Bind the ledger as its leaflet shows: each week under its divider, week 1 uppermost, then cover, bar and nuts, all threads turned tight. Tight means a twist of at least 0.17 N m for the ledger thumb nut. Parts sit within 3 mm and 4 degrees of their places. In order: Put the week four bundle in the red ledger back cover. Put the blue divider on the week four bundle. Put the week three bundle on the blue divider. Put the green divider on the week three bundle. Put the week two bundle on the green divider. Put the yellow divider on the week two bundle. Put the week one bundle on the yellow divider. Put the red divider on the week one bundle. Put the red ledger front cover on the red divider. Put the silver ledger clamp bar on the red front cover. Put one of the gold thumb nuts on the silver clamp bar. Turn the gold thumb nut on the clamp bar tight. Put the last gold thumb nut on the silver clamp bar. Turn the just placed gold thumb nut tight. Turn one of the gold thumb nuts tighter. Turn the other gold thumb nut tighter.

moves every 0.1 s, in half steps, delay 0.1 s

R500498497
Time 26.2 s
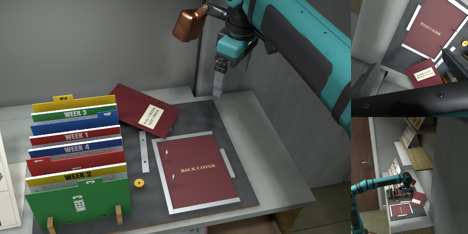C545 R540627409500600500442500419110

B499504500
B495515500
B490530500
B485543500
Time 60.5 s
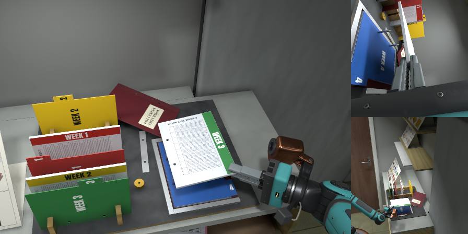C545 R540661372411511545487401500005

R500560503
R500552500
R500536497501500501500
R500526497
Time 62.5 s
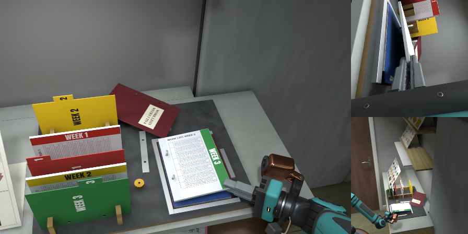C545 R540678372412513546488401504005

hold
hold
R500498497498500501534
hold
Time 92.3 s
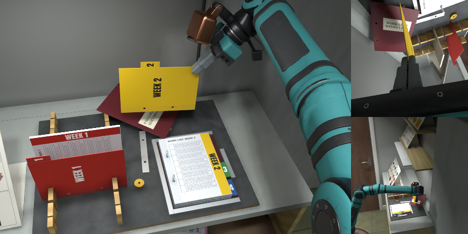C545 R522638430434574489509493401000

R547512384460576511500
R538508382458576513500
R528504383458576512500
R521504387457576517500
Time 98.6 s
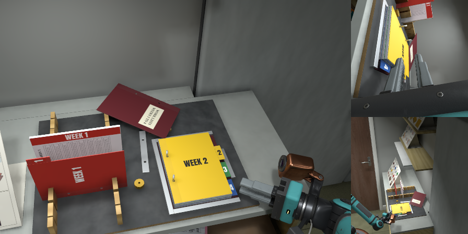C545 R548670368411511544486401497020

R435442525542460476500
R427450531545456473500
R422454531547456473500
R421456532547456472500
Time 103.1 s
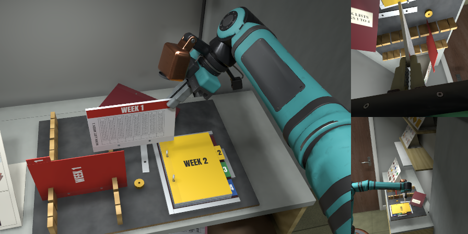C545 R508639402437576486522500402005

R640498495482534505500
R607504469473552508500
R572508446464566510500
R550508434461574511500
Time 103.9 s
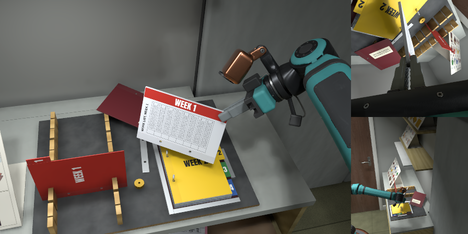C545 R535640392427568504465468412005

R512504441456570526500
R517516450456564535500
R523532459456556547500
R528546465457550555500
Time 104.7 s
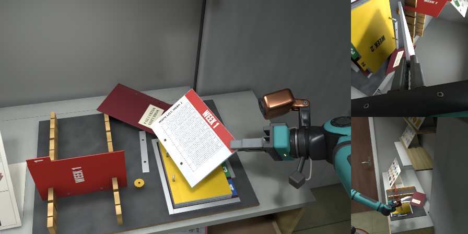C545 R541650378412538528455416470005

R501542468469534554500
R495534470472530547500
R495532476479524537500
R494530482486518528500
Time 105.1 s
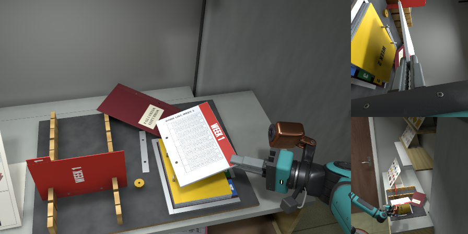C545 R541657374410517541478403493005

R495522488492510516500
R498512493
R500504494499500504500
hold
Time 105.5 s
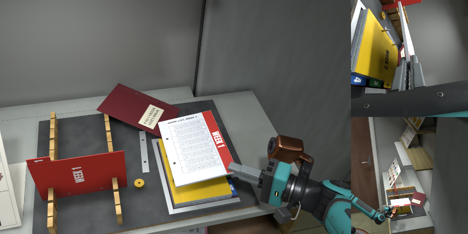C545 R540661372412511545487401499005

hold
R501496499
R500510500501502501500
R500538500503502503500
R500556500
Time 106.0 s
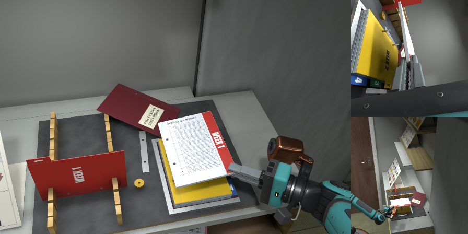C545 R540661372411511545488401499005

R500558500503502503500
R500544497
R500530497
R500522497500500500500
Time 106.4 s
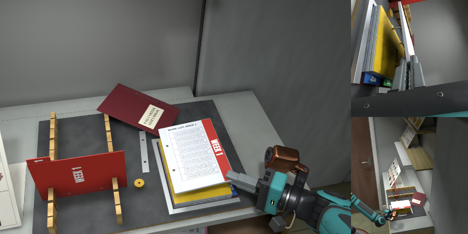C545 R540671372412509546489401499005

R500518497
R501514499
R501512499
R501508499
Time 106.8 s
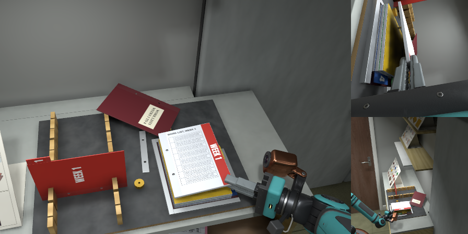C545 R540674372412510546488401499005

R499506496
R500504494
R502504496
R501506499
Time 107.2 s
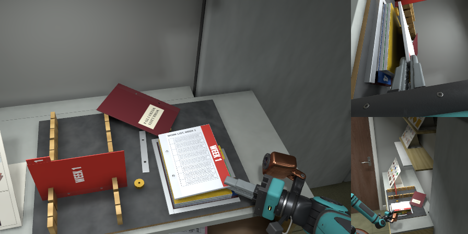C545 R540675372412509547489401499005

R499506501
R497506500
R499504499
R502502496501502501500
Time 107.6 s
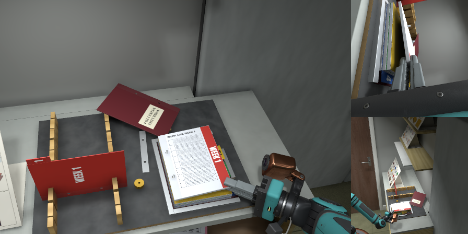C545 R540677372412510546489401499005

hold
hold
hold
R501498499500500500511
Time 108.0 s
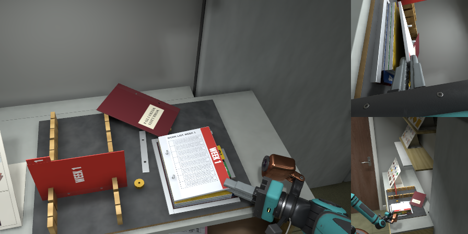C545 R540677372412510547489401499005

hold
hold
hold
R502496496
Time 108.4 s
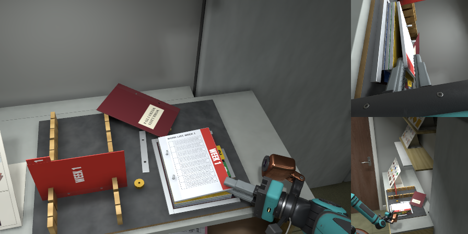C545 R540678372412510547489401499016

R515498489
R531498480
R544498474
R546496474
R535496479
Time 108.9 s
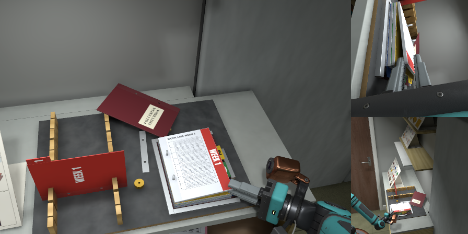C545 R544678370412510547489401499016

hold
hold
hold
hold
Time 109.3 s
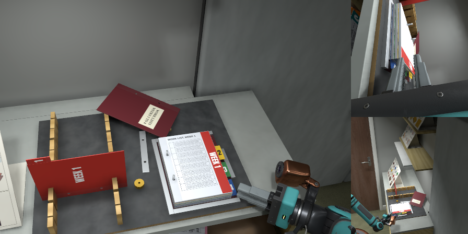C545 R548677368412510547489401499016

R506470495501498501504
R507444493504496499500
R496424493513488494500
R478422496522480485500
R453432502534470480500
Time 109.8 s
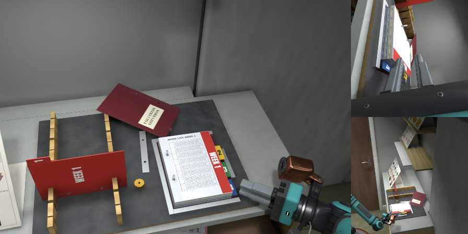C545 R548670367411510544487401496020

R438444506541462476500
R430452508545458472500
R429456508547456471500
R428456508549454471500
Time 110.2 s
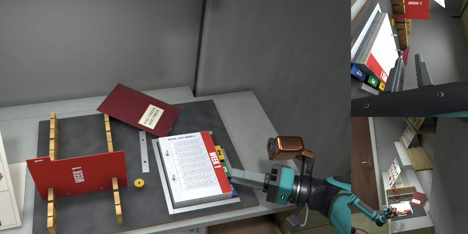C545 R540662368406514531478406475020

R428456508549454472500
R428456509548454472500
R429458509547454472500
R429458510547456472500
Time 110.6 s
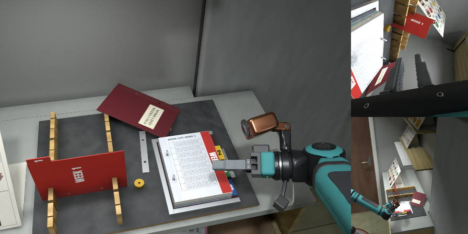C545 R529656370404524512474420446020

R431460510548456472500
R431458510549456472500
R433460512549454471500
R432460513548454471500
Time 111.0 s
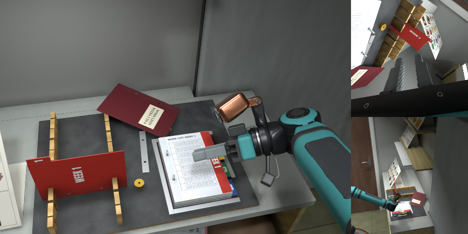C545 R518650372408538496479441422020

R434460513546456470500
R433458514547456471500
R434458514548456472500
R433458516547456471500
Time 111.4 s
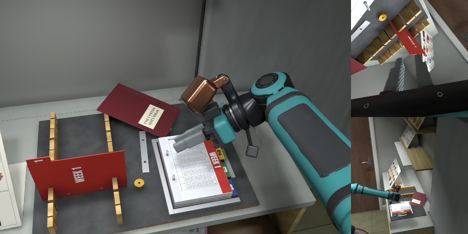C545 R507644375418555487493466406020

R434464516546456472500
R427480514543460475500
R422502508537466478500
R420534498525476486500
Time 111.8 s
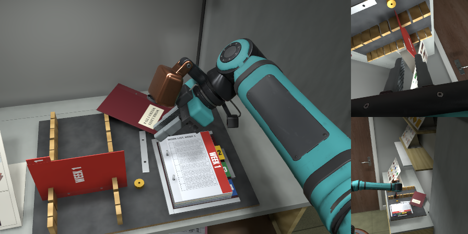C545 R495639378433572484515493401020

R422560490
R428572484
R438572482
R446564484502500501500
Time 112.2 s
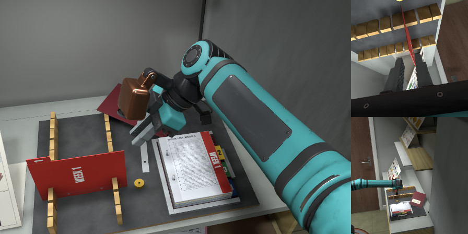C545 R483648377438577485523499403020

R456554486
R469536490
hold
hold
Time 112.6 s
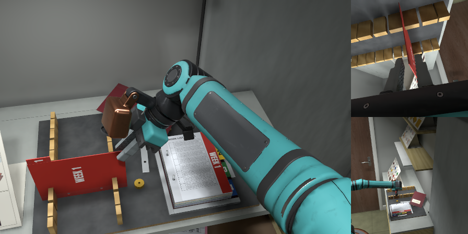C545 R476656375437577485523500403020

hold
hold
R501498498500500500480
hold
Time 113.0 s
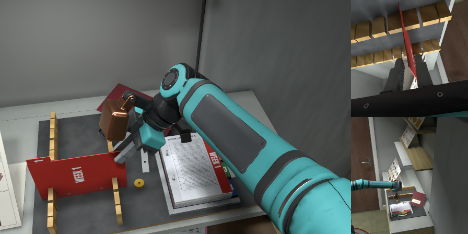C545 R475657375437576485523500403020

hold
hold
R512486499
R531464503
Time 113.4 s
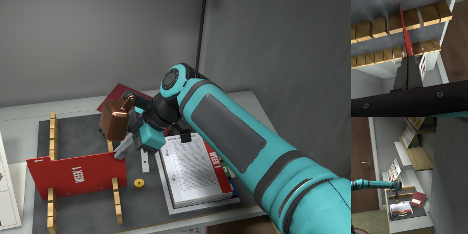C545 R475657375437576486522500403000

R559438510
R587416516
R615414522
R639424529
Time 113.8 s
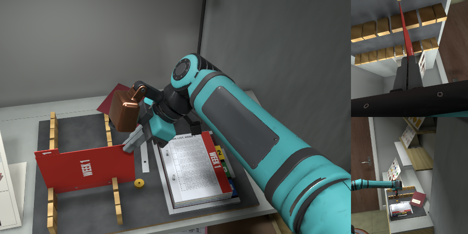C545 R484648377437576486523500403000

R657446533
R668464536
R674480534498504499500
R675488531494512499500
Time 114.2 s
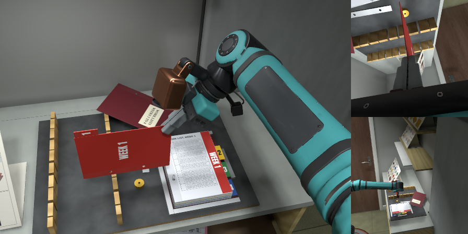C545 R505640382437576486523500403000

R657496517486526502500
R622504497476544505500
R584508480468560509500
R555510464463570510500
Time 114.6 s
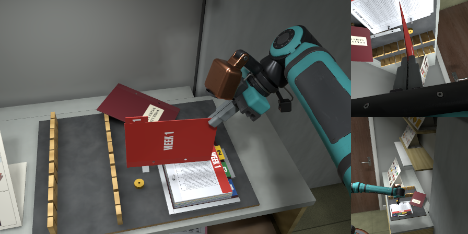C545 R530639386434575488512495401000

R536508458460574510500
R524504455460576511500
R513500457459576513500
R509498460458576515500
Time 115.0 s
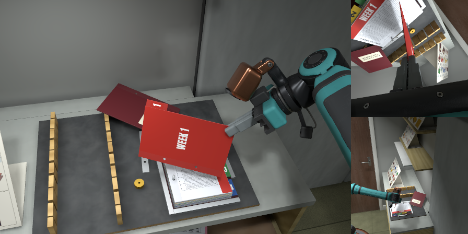C545 R538640380428569500475473407000

R506500465458572519500
R509510474457568528500
R513526481456562539500
R520540490456554551500
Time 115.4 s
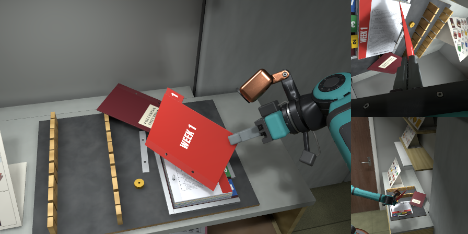C545 R539641375423562516444447436000

R521552492460550560500
R520556494461546564500
R513556491463544566500
R505554488464540563500
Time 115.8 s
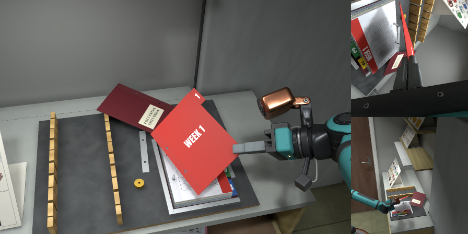C545 R542648374414544525450422463000

R497548488466538558500
R492538488471534550500
R491534489475528541500
R491532491483520532500
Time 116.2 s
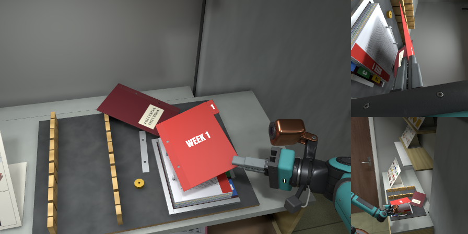C545 R542656373410521538473404489000

R494528494488514521500
hold
hold
hold
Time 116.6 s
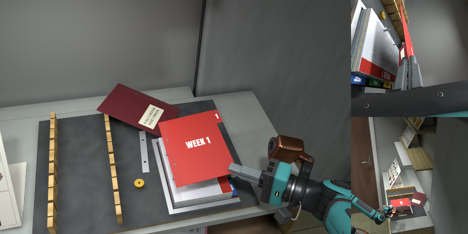C545 R540661372412511546487401499000

hold
R500528500501500501500
R500554500500500503500
R501566501
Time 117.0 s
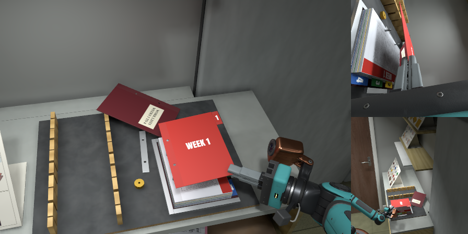C545 R540665372412510546488401499000

R500556500
R500538497
R500526497
R500520497
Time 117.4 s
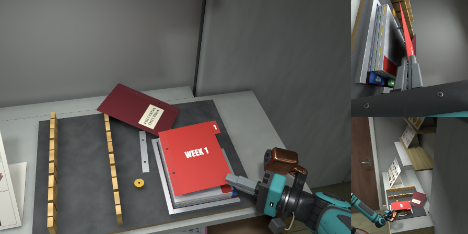C545 R540672372412510546489401499000

R501516499
R501514499
R503512500
R500508497
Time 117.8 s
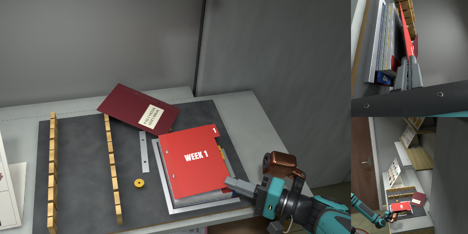C545 R540675372412510546489401499000

R499506496
R500504494
R502502496
R501500499
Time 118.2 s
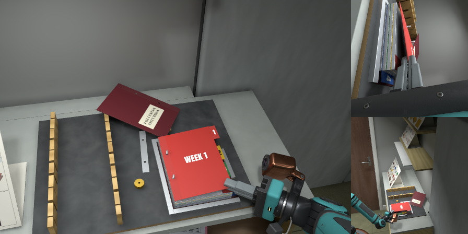C545 R540677372412510546489401499000

R497500500
R499500499500500503500
R500502497500500506500
hold
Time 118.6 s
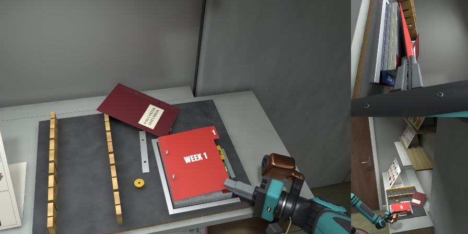C545 R540677372412509546489401500000

hold
hold
hold
R500498497500500500511
hold
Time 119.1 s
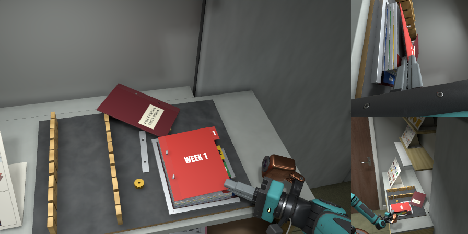C545 R540677372411508546491400500000

hold
hold
R509498493
R525498486
R538498478
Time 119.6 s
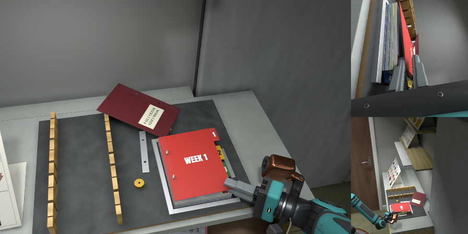C545 R541677372411508546491400500011

R548498473
R542498475
R528496484
hold
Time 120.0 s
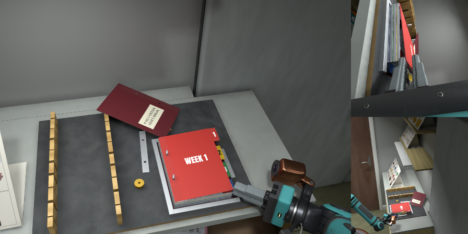C545 R547678369412508546491400500011

hold
hold
R509470493500500500513
R514442489502498499500
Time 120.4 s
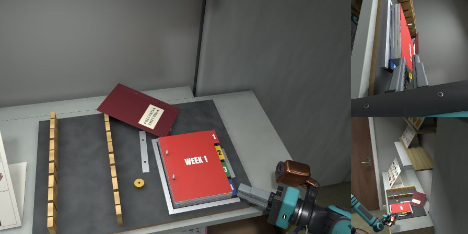C545 R549677368411508546491400500015

R510422493507492487500
R494420502514482476500
R471438519523470459500
R452458532530460449500
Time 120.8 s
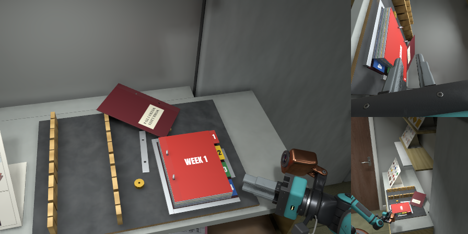C545 R549667368410513542484401495024

R437472544537452436500
R429478552542446428500
R420480560549436422500
R414480565554426418500
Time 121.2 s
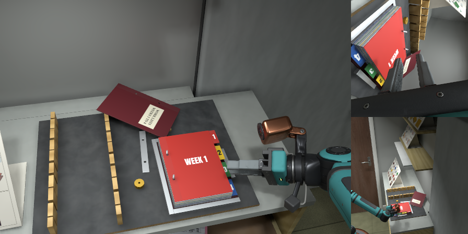C545 R539662375410538523456416469024

R409480568559416420500
R407482570561408423500
R406482570561402429500
R407482570559396431500
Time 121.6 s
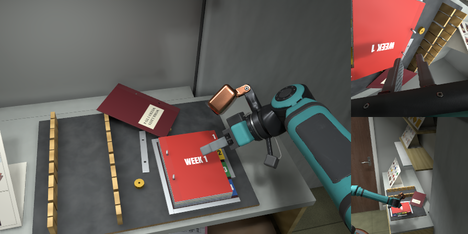C545 R525660385429571503452454425024

R406484571554392434500
R406486569549388437500
R406490569543384440500
R404492570535382441500
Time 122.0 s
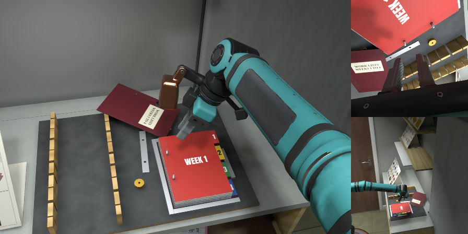C545 R510658397461592494496491400024

R404494571531380440500
R402494572525380436500
R402498573518382434500
R401500573509384428500
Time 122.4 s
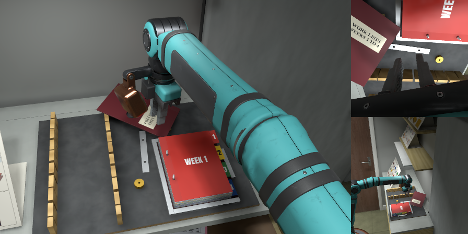C545 R495658408498600496557498418024

R400504576504388423500
R396506577499390418500
R397508576496398414500
R398508575495408411500
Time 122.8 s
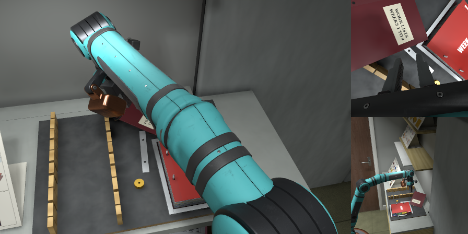C545 R480659421537592510588468465024

R402508571496424410500
R407510568497438413500
R416508560497448418500
R427512554499456427500
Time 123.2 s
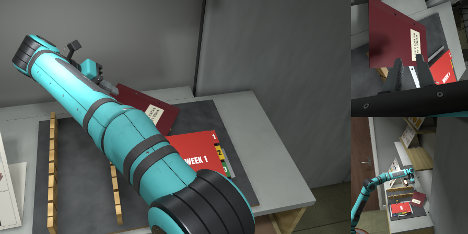C545 R462660434570564532566425504024

R439528543498466440500
R451546532500474454500
R467562520501484472500
R480564510
